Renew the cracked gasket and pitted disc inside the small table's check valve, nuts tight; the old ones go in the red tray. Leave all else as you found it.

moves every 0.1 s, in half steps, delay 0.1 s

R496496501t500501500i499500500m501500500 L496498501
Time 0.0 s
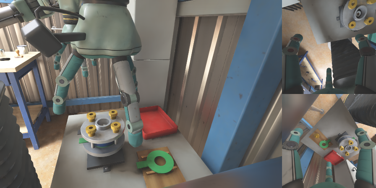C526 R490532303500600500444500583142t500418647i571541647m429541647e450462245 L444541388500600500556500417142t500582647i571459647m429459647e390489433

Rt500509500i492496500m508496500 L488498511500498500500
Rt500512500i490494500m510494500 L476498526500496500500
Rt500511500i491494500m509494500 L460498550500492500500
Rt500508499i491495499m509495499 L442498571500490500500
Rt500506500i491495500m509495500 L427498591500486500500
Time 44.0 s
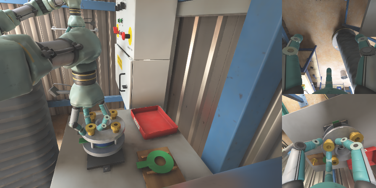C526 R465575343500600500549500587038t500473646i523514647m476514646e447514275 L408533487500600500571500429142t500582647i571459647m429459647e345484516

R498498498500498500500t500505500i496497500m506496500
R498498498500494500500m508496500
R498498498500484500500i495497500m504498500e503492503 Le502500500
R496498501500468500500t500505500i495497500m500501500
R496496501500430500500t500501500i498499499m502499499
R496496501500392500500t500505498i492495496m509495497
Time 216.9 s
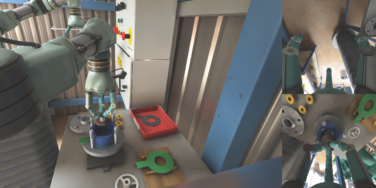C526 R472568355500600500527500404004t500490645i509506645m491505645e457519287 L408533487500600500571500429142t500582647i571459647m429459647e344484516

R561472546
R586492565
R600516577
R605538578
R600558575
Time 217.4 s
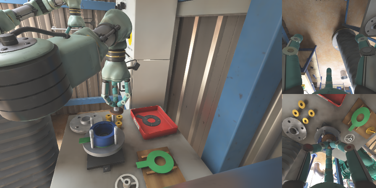C526 R485564364499600500527500404004t500490645i509506645m491505645e464518298 L408533487500600500571500429142t500582647i571459647m429459647e344484516

R595576570
R588588567
R585594563
R582590560
R575582555
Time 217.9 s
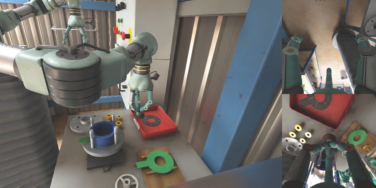C526 R505579378499600500527500404004t500490645i509506645m491505645e471525317 L408533487500600500571500429142t500582647i571459647m429459647e344484516

R561566544
R544550533
R525528519
hold
R500502502
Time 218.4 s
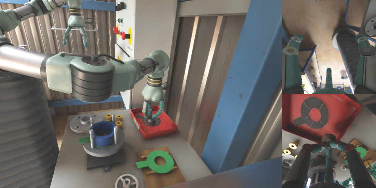C526 R517592387499600500527500404004t500490645i509506645m491505645e473530332 L408533487500600500571500429142t500582647i571459647m429459647e344484516

hold
hold
hold
R498512500
R496530501
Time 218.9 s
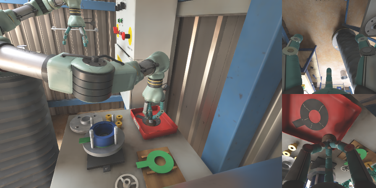C526 R518593387500600500527500404004t500490645i509506645m491505645e473531332 L408533487500600500571500429142t500582647i571459647m429459647e344484516

R496546501
R496550501
R498544498
R496532501
R498518498i480487486m518490488
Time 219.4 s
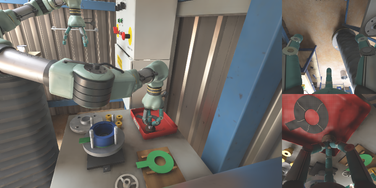C526 R518602387500600500527500404004t500490645i509506645m491505645e472535333 L408533487500600500571500429142t500582647i571459647m429459647e344484516

hold
R498500498
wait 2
Rt500508496i489494494m510495495
Rt500500501i499500500m501500500
Rt500498500i501501500m499501500
Rt500497500i502501500m498501500
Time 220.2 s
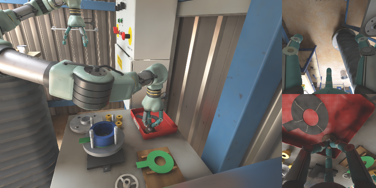C526 R518604387500600500527500404006t500489646i510506646m490506646e472537334 L408533487500600500571500429142t500582647i571459647m429459647e344484516

Rt500497499i503501499m497501499
Rt500491500i507504500m492504500
Ri508504501m492504501
Rt500493501m494504501
Ri503502501m497502501
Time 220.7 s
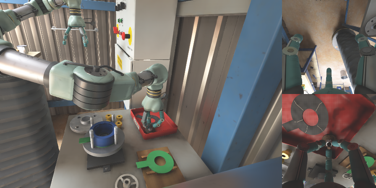C526 R518604388500600500527500404023t500480646i517510646m483509646e472537334 L408533487500600500571500429142t500582647i571459647m429459647e344484516

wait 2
Rt500499500
Rm499501500
hold
R498500500
R498508498
R498514498
R498518498
R498514498
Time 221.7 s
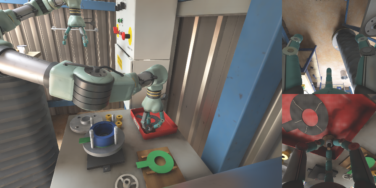C526 R518605387500600500527500404028t500477646i519511646m480511646e472538334 L408533487500600500571500429142t500582647i571459647m429459647e344484516

hold
hold
hold
hold
Rt500504500i496498500m504498500
hold
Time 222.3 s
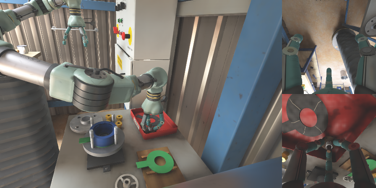C526 R518608387500600500527500404028t500477646i519511646m480511646e471539334 L408533487500600500571500429142t500582647i571459647m429459647e344484516

Rt500504500i496498500m504498500
Rt500504500i496498500m504498500
Rt500501500i499499500m500499500
Rt500503499i495497498m505497498
Rt500506497i491495495m509495496
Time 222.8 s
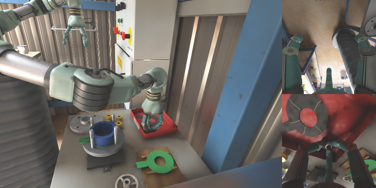C526 R518608387500600500527500404018t500483646i514508647m485509646e471539334 L408533487500600500571500429142t500582647i571459647m429459647e344484516

Rt500508496i489494494m511494494
R498494498m509495495
R498488498i491495496
R498482498
R498476500m508494496
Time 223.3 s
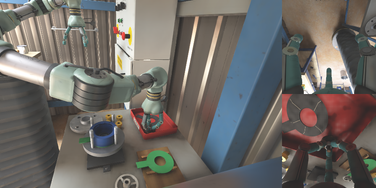C526 R518607387500600500527500404014t500484646i512507646m487508645e472538334 L408533487500600500571500429142t500582647i571459647m429459647e344484516

R498476500
hold
R496490499
hold
hold
